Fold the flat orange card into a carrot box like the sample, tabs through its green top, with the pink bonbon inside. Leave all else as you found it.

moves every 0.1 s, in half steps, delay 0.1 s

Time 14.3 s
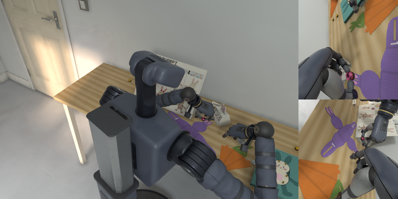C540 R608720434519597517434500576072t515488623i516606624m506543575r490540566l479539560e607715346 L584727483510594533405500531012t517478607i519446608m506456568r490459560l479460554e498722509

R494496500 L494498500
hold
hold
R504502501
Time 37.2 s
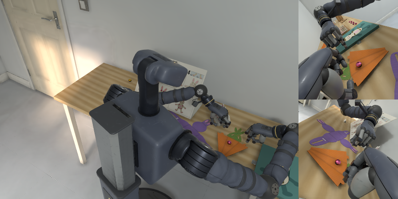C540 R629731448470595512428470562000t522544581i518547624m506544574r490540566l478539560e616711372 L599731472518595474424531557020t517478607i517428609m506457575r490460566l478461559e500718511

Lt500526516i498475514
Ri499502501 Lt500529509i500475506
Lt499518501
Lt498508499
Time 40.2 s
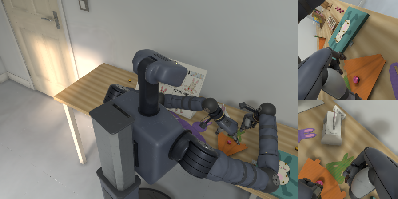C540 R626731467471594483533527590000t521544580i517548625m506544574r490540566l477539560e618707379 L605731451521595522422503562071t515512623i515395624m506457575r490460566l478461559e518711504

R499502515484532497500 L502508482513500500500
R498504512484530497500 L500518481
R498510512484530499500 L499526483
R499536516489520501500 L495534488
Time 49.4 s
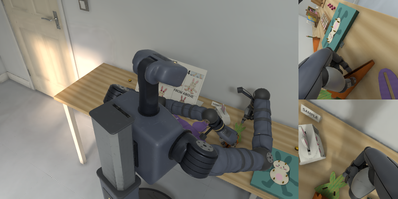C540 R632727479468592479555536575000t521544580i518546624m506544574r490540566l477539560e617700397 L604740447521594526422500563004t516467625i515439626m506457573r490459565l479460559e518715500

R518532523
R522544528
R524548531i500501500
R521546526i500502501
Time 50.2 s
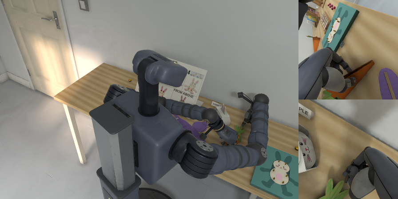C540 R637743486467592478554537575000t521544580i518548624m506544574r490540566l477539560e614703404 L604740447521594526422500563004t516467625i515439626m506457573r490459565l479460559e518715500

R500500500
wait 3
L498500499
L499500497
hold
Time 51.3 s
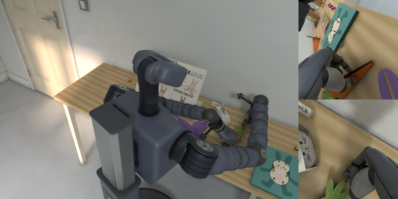C540 R636743485468592478554537575000t521544580i518548624m506544574r490540566l477539560e614704402 L604740447521594526422500563005t516467625i515438626m506457573r490459565l479460559e518715500

R487488483
R487476483497500503500
R485464481494500504500
R482454477
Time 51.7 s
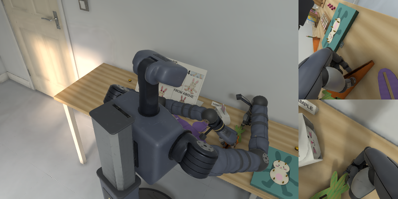C540 R634740481467591477554538575000t521544580i518548625m506544574r490540566l477539560e615704398 L604740447521594526422500563005t516467625i515438626m506457573r490459565l479460559e518715501

R479452474497500501500i500498500
R476458471
R474464470
R476472471i499501500
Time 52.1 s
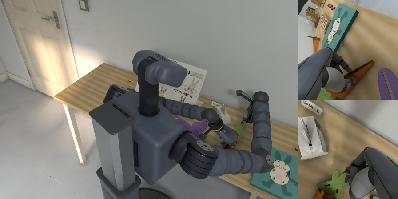C540 R629730475466591476554540574000t521544580i518546624m506544574r490540566l477539560e617703394 L604740447521594526422500563005t516467625i515438626m506457573r490459565l479460559e518715501

R479478474
R482484479
R485488482 Lt500497499i500503499
R490494486 Lt500492498i501507498m500500499r500500499l500500499
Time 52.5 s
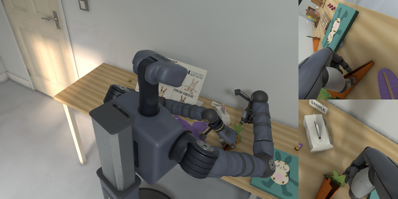C540 R625726470466591476554540574000t521544580i517546624m506544574r490540566l477539560e618703390 L604740447521594526422500563005t516467625i515438626m506457573r490459565l479460559e518715501

R492496491 Lt501490497i502510497m500500497r500500497l500500497
Ri500502501
Ri500502501 Lt500494498i501506498m500500497r500500497
Lm500500497r500500497l500499498
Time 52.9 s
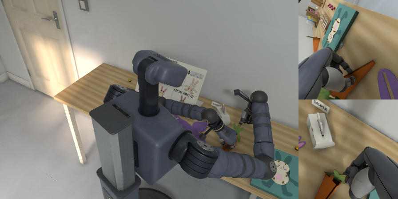C540 R623725469466591476554540574000t521544580i517548625m506544574r490540566l477539560e618704389 L604740447521594526422500563000t516464624i516441625m506457571r491459562l479460556e518715501

R500502500 Lt499495499r499499498
R502500501 Lm500499498
R501500503 Lr500499499l500500499
Ri500499500 Lt500494498i500505499m500500499
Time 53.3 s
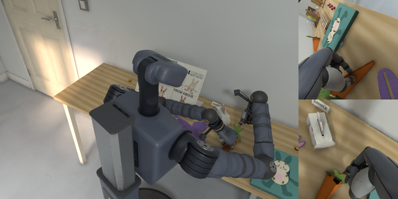C540 R624725469466591476554540574000t521544580i517549625m506544574r490540566l477539560e618704389 L604740447521594526422500563000t516464624i516442625m506456568r490459560l478459554e518715501

Lm500500499
R500500500i500498499
L500500500
hold
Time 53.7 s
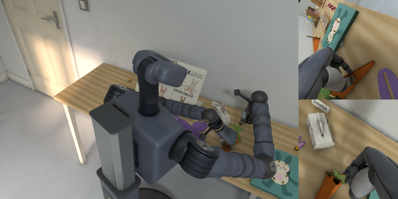C540 R624725469466591476554540574000t521544580i517547624m506544574r490540566l477539560e618704389 L604740447521594526422500563000t516464624i516442625m506456567r490458559l478460554e518715501

hold
R499500497
R497498495i499502501
R494496494
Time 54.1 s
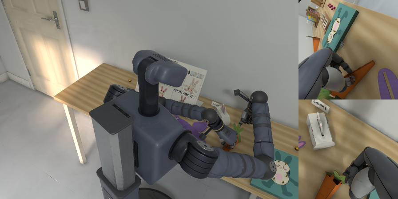C540 R623725468466591476554540574000t521544580i517546624m506544574r490540566l477539560e618704389 L604740447521594526422500563000t516464624i516442625m506456567r490458559l478460554e518715501

R492496491i499503501
R492498491
R492498491
R492498491e504496489
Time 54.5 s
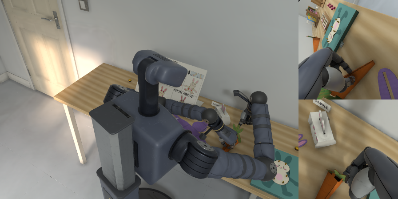C540 R622725467466591476554540574000t521544580i517549625m506544574r490540566l477539560e618704387 L604740447521594526422500563000t516464624i516442625m506456567r490458559l478460554e518715501

R492498491
R492498491 Lt501494498i501506498
R492498491i500499500
R492500491
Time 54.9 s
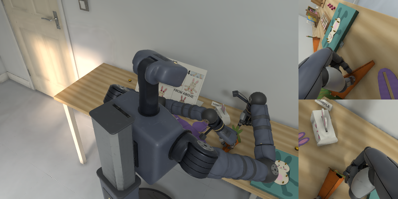C540 R620724465466591476554540574000t521544580i517550625m506544574r490540566l477539560e619704385 L604740447521594526422500563000t516464624i516442625m506456567r490458559l478460554e518715501

R492500491i500498499
R492500491e504496489
R492500491i500498499e504494487
R492500491i499501500e504494487
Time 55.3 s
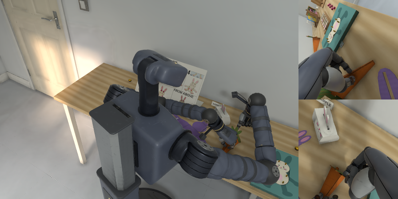C540 R619724463466591476554540574000t521544580i517549625m506544574r490540566l477539560e619703383 L604740447521594526422500563000t516464624i516442625m506456567r490458559l478460554e518715501

R492502491e504494487
R492502491i499501501e504494487
R494500494i500495499
Ri501494498
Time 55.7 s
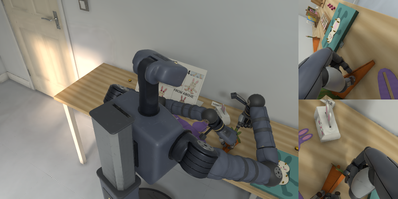C540 R618724461466591476554540574000t521544580i516553626m506544574r490540566l477539560e620702381 L604740447521594526422500563000t516464624i516442625m506456567r490458559l478460554e518715501

Ri501492498
Ri501492497
Ri501491497 L500500500m500500501r500500501l500500501
Ri501494498
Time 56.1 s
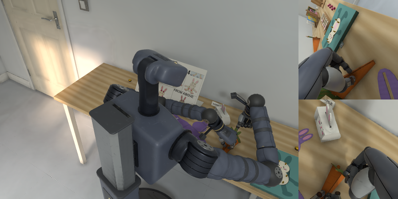C540 R618724461466591476554540574000t521544580i517549625m506544574r490540566l477539560e620702381 L604740447521594526422500563000t516464624i516442625m506456567r490458560l478460554e518715500

Ri501494498
Ri501496498 Lm500500501
R501502498 Lt501494499i501505499
R514494509i500497499 Lt500498500i500502500
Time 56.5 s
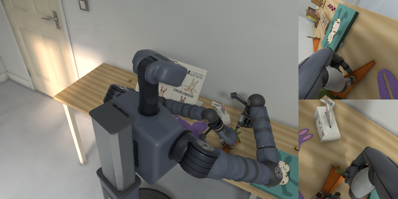C540 R618724461466591476554540574000t521544580i518546624m506544574r490540566l477539560e620702381 L603740446521594526422500563000t517464624i516442625m506456568r490458560l478460555e518715500

R534484519i500496499 Lt500501500i500499500m500500499
R545472510i500498499 Lt500502500i500498500
R547464490i500502501 Lt500503500i500497500
R547460473 Lt500504500i499496500
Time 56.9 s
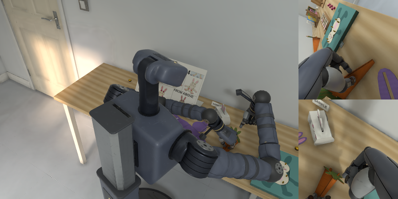C540 R626719463466591475554540574000t521544580i518543623m506544574r490540566l477539560e622698383 L604740447521594526422500563003t516466624i516440625m506456567r490458560l478460555e518715500

R543460466i499504502 L499496497t499511500i499490500m500500502r500500502l500500502
R540466460e516466465 L493464496t499515500i499485500m500499503l501501503
R538470455e516462457 L483422494t499513500m500499503
R536474448e511472453 L460406502m500500502r500500502l501501503
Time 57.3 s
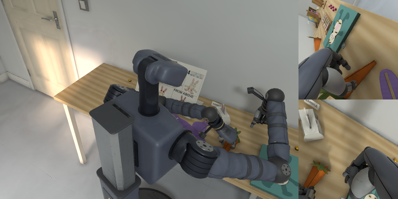C540 R635712454466591476554540574000t521544580i517546624m506544574r490540566l477539560e625691377 L602732446521594526422500563024t515480624i515426626m506455570r490458562l479460557e520712501

R531480445 L436414511m500501504l500500502
R529482444 L422424521r499500502l500500502
R528484446 L419430524t500501500m500501503
R519488462 L444454518r500501501
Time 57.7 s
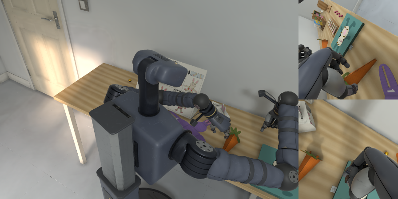C540 R642707443466591476554540574000t521544580i517546624m506544574r490540566l477539560e625689367 L587715450522594526422501563028t515483624i515424625m506456574r490459565l479461560e517707509

L477482507r500501501
hold
Lr500501501
hold
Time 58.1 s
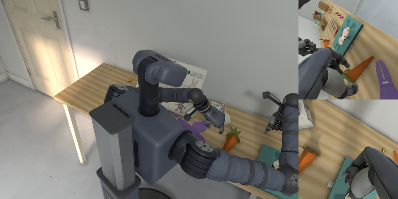C540 R643707441466591476554540574000t521544580i517546624m506544574r490540566l477539560e625688366 L584713451521594526422500563028t515483624i515424625m506457574r490460566l479461560e516706510

hold
hold
hold
hold
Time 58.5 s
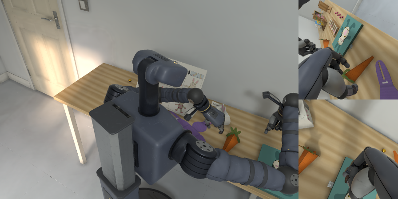C540 R643707441466591476554540574000t521544580i517546624m506544574r490540566l477539560e625688366 L584713450521594526422500563028t515483624i515424625m506457574r490460566l479461560e516706510

R500500500
hold
hold
hold
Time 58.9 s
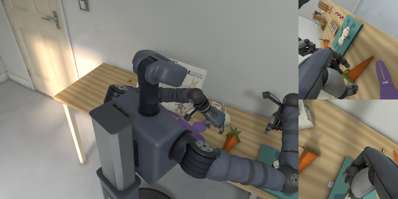C540 R643707441466591476554540574000t521544580i517546624m506544574r490540566l477539560e625688366 L584713450521594526422500563028t515483624i515424625m506457574r490460566l479461560e516706510

hold
hold
hold
hold
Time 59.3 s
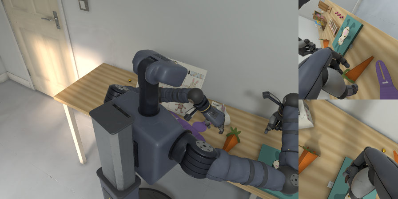C540 R643707441466591476554540574000t521544580i517546624m506544574r490540566l477539560e625688366 L584713450521594526422500563028t515483624i515424625m506457574r490460566l479461560e516706510

done
